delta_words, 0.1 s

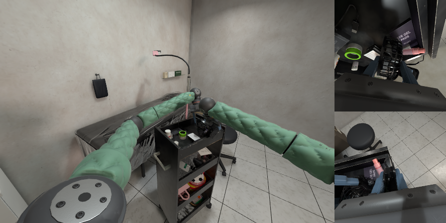R 315 383 664, 50 81 32, 52 2 -85, 27. L 233 390 758, 12 82 -56, 95 -26 -18, 56. Camera 1296, 0 38 92, 100 0 0

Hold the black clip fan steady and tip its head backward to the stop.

R right 1 near 1 tipaway 0 close 26 L near 1 tipaway 0 close 14
